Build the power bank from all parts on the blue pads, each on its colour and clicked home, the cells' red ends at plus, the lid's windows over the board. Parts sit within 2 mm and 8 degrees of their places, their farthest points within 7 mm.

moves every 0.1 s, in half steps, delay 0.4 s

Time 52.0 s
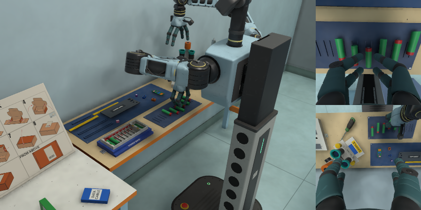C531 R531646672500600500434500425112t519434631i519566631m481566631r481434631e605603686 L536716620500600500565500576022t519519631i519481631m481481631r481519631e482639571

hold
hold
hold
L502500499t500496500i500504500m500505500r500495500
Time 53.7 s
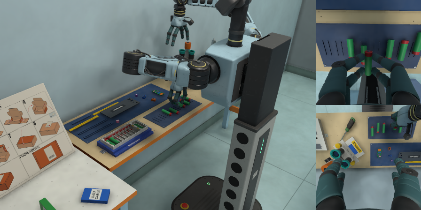C531 R531646672500600500434500425112t519434631i519566631m481566631r481434631e605603686 L526709610497600497565504576012t519514630i519486630m481486631r481514631e478635561

L404500399487500509500
L404498399488500511500
L406500398488500511500
L404500399488500511500e534508378
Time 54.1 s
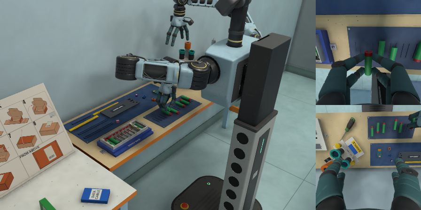C531 R531646672500600500434500425112t519434631i519566631m481566631r481434631e605603686 L510708594493599492565511575012t519514630i519486630m481486631r481514631e474632540

L404500399487500509500e542508382
L404500399487500509500
L406500398488500511500
L406500398488500511500
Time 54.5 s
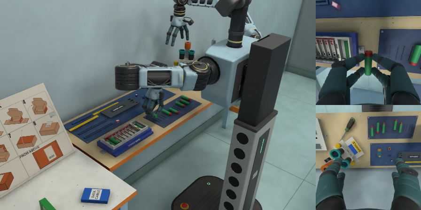C531 R531646672500600500434500425112t519434631i519566631m481566631r481434631e605603686 L493708577487598486564519575012t519514630i519486630m481486631r481514631e478633517

L404500399488500511500
L406500402488502511500
L419504413490502510500
L436508430490500507500
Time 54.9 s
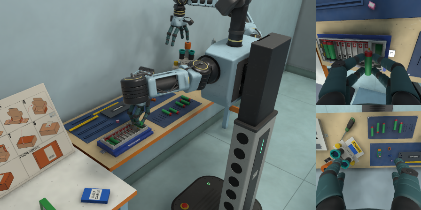C531 R531646672500600500434500425112t519434631i519566631m481566631r481434631e605603686 L479708563483597481563525573012t519514630i519486630m481486631r481514631e487636499

L462512456493500505500
L482514478
L495512493
L500510497
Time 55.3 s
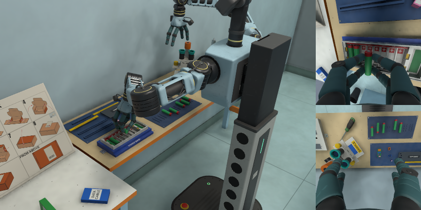C531 R531646672500600500434500425112t519434631i519566631m481566631r481434631e605603686 L463709547479595476562532572012t519514630i519486630m481486631r481514631e496639489

hold
hold
hold
L503498500
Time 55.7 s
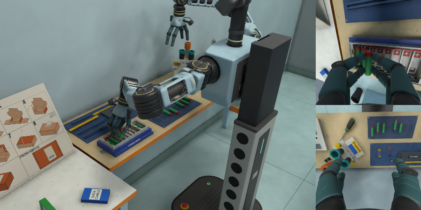C531 R531646672500600500434500425112t519434631i519566631m481566631r481434631e605603686 L462711545478594475562534571012t519514630i519486630m481486631r481514631e496639489

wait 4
L503498500
hold
hold
L503502500498498501500
L503508500
L503516500497498500500
L502524499
L500522500
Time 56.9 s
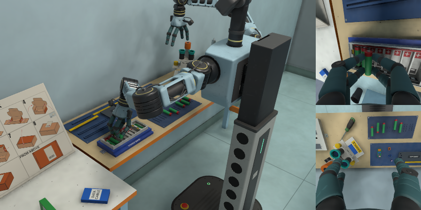C531 R531646672500600500434501425112t519434631i519566631m481566631r481434631e605603686 L462712545478594474562534571012t519514630i519486630m481486631r481514631e496639489

L503518500
L503510500
hold
hold
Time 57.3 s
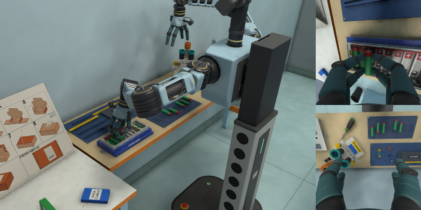C531 R531646672500600500434501425112t519434631i519566631m481566631r481434631e605603686 L462715545478594473561535571012t519514630i519486630m481486631r481514631e494639490

hold
Lt500496499i500509497m500510497r500492497
L502506499t500499500i500503499m500503499r500497499
Lt500501500i500499500m500499500r500501500
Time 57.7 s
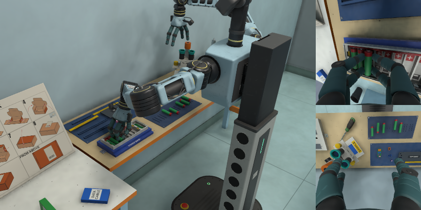C531 R531646672500600500434500425112t519434631i519566631m481566631r481434631e605603686 L462716545478594473561535571012t519514630i519486630m481485631r481513630e494639491

Lt500503500i500497500m500497500r500502500
L500496497i500497500m500497500
L500486497
L502458499t500500499
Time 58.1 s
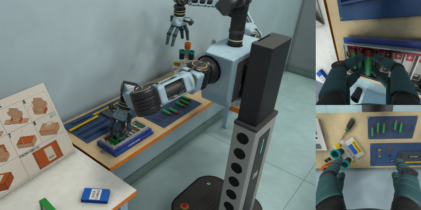C531 R531646672500600500434500425112t519434631i519566631m481566631r481434631e605603686 L462717545478594473561535571014t519515630i519485630m481485631r481514631e494639491

L509434509502500499500t500499500r500502500
L534436537505500497500t500501501i500498501m500499501r500503500
L562454566508500494500t500502501
L581476590511500492500m500499500r500502500
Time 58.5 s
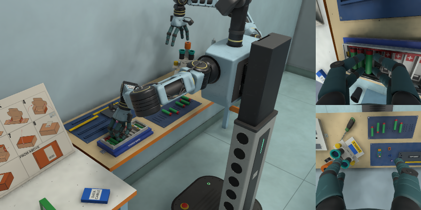C531 R531646672500600500434501425112t519434631i519566631m481566631r481434631e605603686 L462716545478594473561535571018t519517630i519483630m481483630r481516631e495639490

L589490598512500489500
L593496601514500488500
Re500502500 L593498601514500488500e442478585
L593500601514500488500
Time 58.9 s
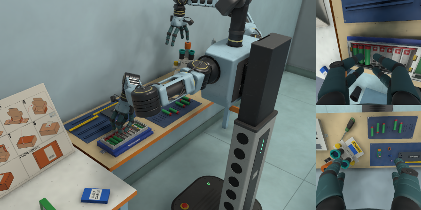C531 R531646672500600500434501425112t519434631i519566631m481566631r481434631e605603686 L468706552480595476562531572020t519518631i519482631m481481631r481518631e492638493

L593500601512500489500
L593500601514500488500
L594498602514502488500
L594498602514502488500
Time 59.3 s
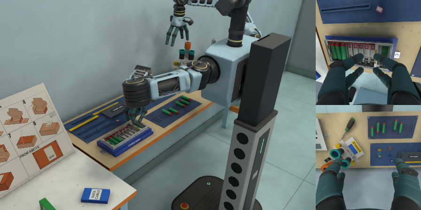C531 R531646672500600500434501425112t519434631i519566631m481566631r481434631e605603686 L484706571486598484564521574021t519519631i519481631m481481631r481519631e482634506

L594500602514500488500e478496618
L593506601514500488500e487502617
L591514597515500490500e496504616
L577530581513500491500e502520596
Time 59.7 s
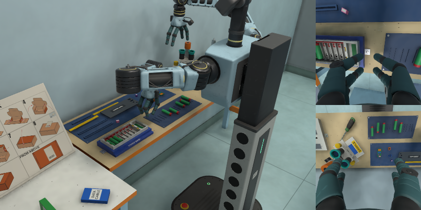C531 R531646672500600500434501425112t519434631i519566631m481566631r481434631e605603686 L500706588492599490565513575021t519519631i519481631m481481631r481519631e475633525

L558542562510500493500e504526575
L535542536e504524547
L517530517505500497500e505516524
Le502508506
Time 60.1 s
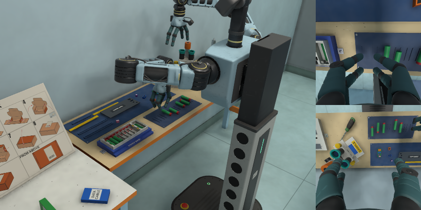C531 R531646672500600500434500425112t519434631i519566631m481566631r481434631e605603686 L513707603497600496566505575021t519519631i519481631m481481631r481519631e474633545

hold
hold
hold
hold
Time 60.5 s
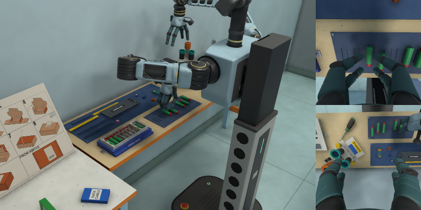C531 R531646672500600500434500425112t519434631i519566631m481566631r481434631e605603686 L519713609500600500566501576021t519519631i519481631m481481631r481519631e475636551

hold
L500500497
hold
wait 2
L503520498
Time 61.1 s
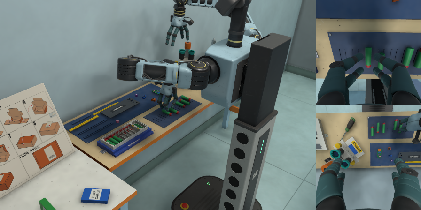C531 R531646672500600500434500425112t519434631i519566631m481566631r481434631e605603686 L519714609500600500566500576021t519519631i519481631m481481631r481519631e475636551

L503536498
L503544498
L502536499
L500522497
hold
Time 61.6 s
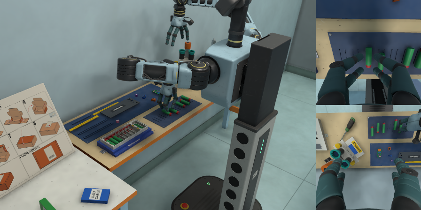C531 R531646672500600500434500425112t519434631i519566631m481566631r481434631e605603686 L519715609500600500565500576021t519519631i519481631m481481631r481519631e475638551

hold
L502500499
hold
hold
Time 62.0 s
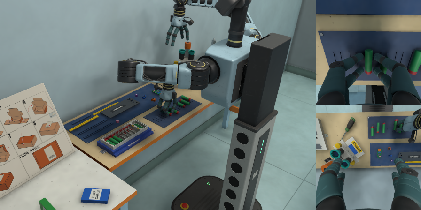C531 R531646672500600500434500425112t519434631i519566631m481566631r481434631e605603686 L519721609500600500565500576021t519519631i519481631m481481631r481519631e475640552

Lt500495500i500505500m500504500r500495500
L502502499
Lt500495500i500505500m500504500
L500500500t500500501i500501500m500504500r500496500
L500490500t500498499i500504498m500502499r500497499
L498474497498496501500t500495497i500509496m500507497r500493497
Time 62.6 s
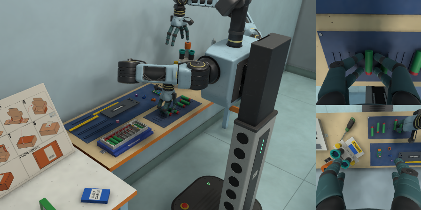C531 R531646672500600500434500425112t519434631i519566631m481566631r481434631e605603686 L519721609500600500565500576017t519517631i519483631m481483631r481517631e475640552

L490446485498478501500t500491496i500513495m500511495r500488495
L476424470498456504500i500513495m500512495r500488495
L459430448496426508500
L444452434494404509500
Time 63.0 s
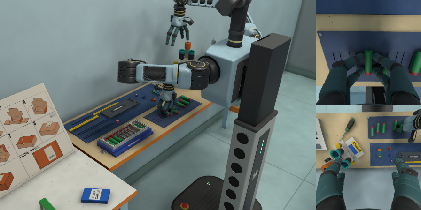C531 R531646672500600500434500425112t519434631i519566631m481566631r481434631e605603686 L519720609500600500565500576013t519515631i519485631m481485631r481515631e475640551

L437476425494388512500e499488412
L432490421495382513500e506490415
L432496421494380516500e508496411
L432500421496382518500e513500415
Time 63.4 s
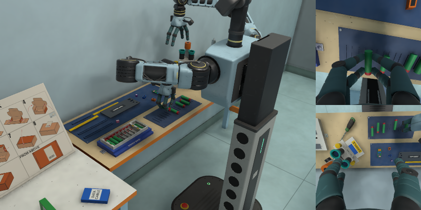C531 R531646672500600500434500425112t519434631i519566631m481566631r481434631e605603686 L513709602497600498535503594012t519514630i519486631m481485630r481514630e474635541

L433500420497382520500
L432500421499382523500
L431500419502382523500
L431500419504382527500
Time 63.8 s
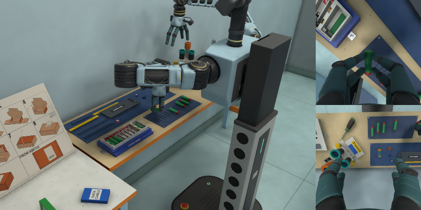C531 R531646672500600500434500425112t519434631i519566631m481566631r481434631e605603686 L502708591493600493476505597012t519514630i519486631m481485630r481514630e475634526

L432500418505382528500
L433500420506382530500
L432500421506382530500
L432500421508384531500
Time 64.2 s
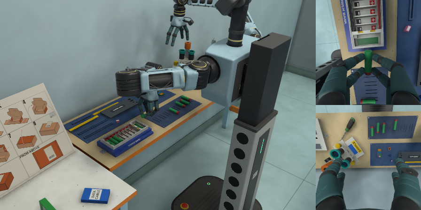C531 R531646672500600500434500425112t519434631i519566631m481566631r481434631e605602686 L489708576488598486415497553012t519514630i519486631m481485630r481514630e480636511

L432500421510386535500
L435502421510390535500
L445506433510404532500
L456508448509426526500
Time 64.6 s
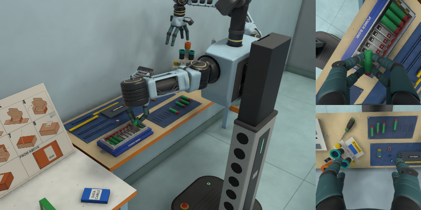C531 R531646672500600500434500425112t519434631i519566631m481566631r481434631e605602686 L477708563483597480403481487012t519514630i519486631m481485630r481514630e487637499

L475512469506454515500
L488512484
L498512494
L502508499500500503500
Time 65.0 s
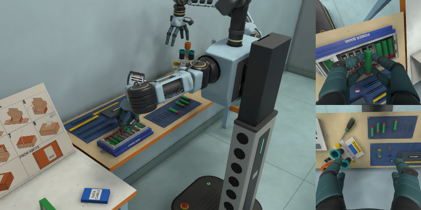C531 R531646672500600500434500425112t519434631i519566631m481566631r481434631e605602686 L467709551479595475431468436012t519514630i519486631m481485630r481514630e493638492

L503504500
L503502500
L503500500500500500500
hold
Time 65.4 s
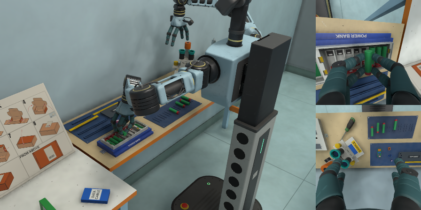C531 R531646672500600500434500425112t519434631i519566631m481566631r481434631e605602686 L465711549478594474438466429012t519514630i519486631m481485630r481514630e493638491

hold
hold
hold
hold
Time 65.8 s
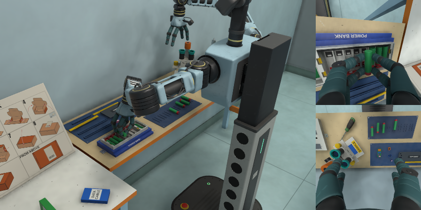C531 R531646672500600500434501425112t519434631i519566631m481566631r481434631e605602686 L465712549478594474438466429012t519514630i519486631m481485630r481514630e493638491

L503496500
hold
hold
L503498500
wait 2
L503504500
L500508500500498500500
L500518500
L500524500
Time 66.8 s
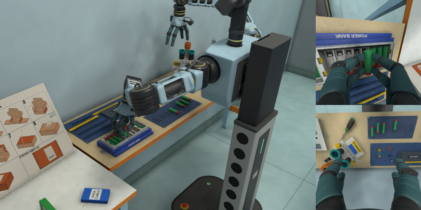C531 R531646672500600500434501425112t519434631i519566631m481566631r481434631e605602686 L465711549478594474438466429012t519514630i519486631m481485630r481514630e493638491

L503524500
L503518500
L502510499
L502506499501500502500
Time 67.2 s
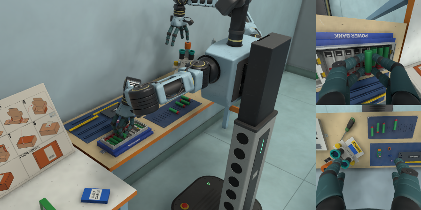C531 R531646672500600500434501425112t519434631i519566631m481566631r481434631e605602686 L465715549478594474439466429012t519514630i519486631m481485630r481514630e492638492

L502502499
L502502499
hold
hold
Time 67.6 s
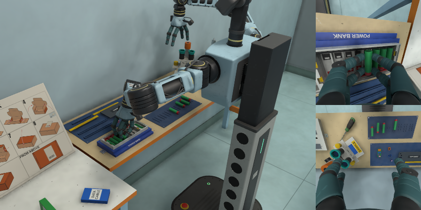C531 R531646672500600500434500425112t519434631i519566631m481566631r481434631e605602686 L465716549478594474439466429012t519514630i519486631m481485630r481514630e492639493

L502502499t500497499i500506498m500506498r500494498
L502504499t500499500i500500501m500499500r500499500
Lt500502500i500498500m500498500r500502500
L500500497t500503500i500498500m500498500r500503500
L500494497t500503500
L500482497
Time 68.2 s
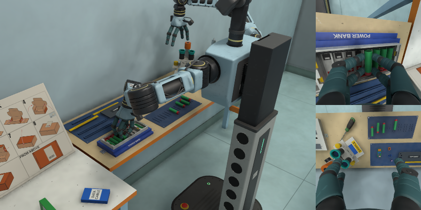C531 R531646672500600500434500425112t519434631i519566631m481566631r481434631e605602686 L465717549478594474439466429013t519514630i519485631m481485631r481514631e492639493

L503452500499504498500t500503500i500500499r500503500
L511426509498512497500t500502501i500499500
L534428535494544485500t500502501m500499500r500502500
L560452560489580474500i500498500r500502501
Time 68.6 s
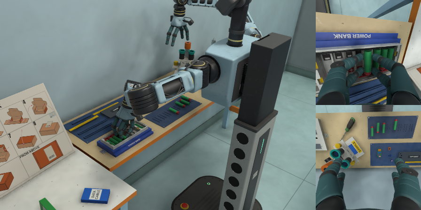C531 R531646672500600500434500425112t519434631i519566631m481566631r481434631e605602686 L465716549478594474439466429016t519515630i519483631m481482631r481516630e492638493

L578478579486606466500m500498500
L586492586486618466500
L588496587487620465500t500501500
L590498586489622466500e448494579
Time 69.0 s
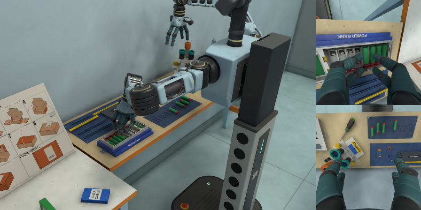C531 R531646671500600500434501425112t519434631i519566631m481566631r481434631e605602686 L469706554479595476423469444020t519518631i519482631m481482631r481518630e492637493

L591498587491622467500
L588498587494624470500
L590500588495624472500
L590500588496624473500
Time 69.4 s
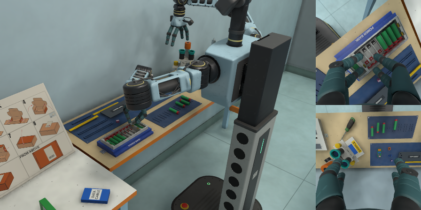C531 R531646672500600500434501425112t519434631i519566631m481566631r481434631e605602686 L484705568484597481402485509022t519519631i519481631m481481631r481519631e484638504

L590500588497624475500e472498613
L590498588501624477500e481494612
L588498587502624479500
L588500587503626480500
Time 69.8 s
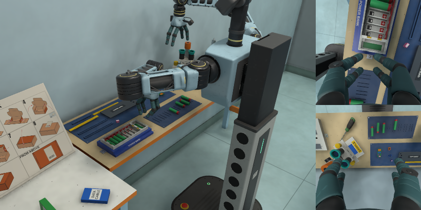C531 R531646672500600500434501425112t519434631i519566631m481566631r481434631e605602686 L498705583488598487431502572023t519519631i519481631m481481631r481519631e476637521

L588506587504626482500
L587514585507622485500
L578532575508606487500
L560548560507584490500
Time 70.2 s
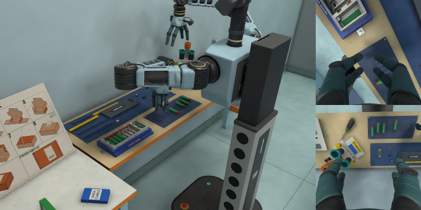C531 R531646672500600500434501425112t519434631i519566631m481566631r481434631e605602686 L513705598493600493497507600023t519520631i519481631m481481631r481519631e474637540

L538548537507554493500
L519536516
hold
hold
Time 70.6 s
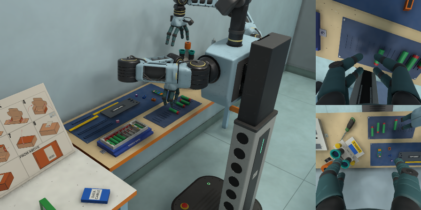C531 R531646672500600500434500425112t519434631i519566631m481566631r481434631e605602686 L526709611498600498558503582023t519520631i519481631m481481631r481519631e476640557

hold
hold
L500500500
L500504500
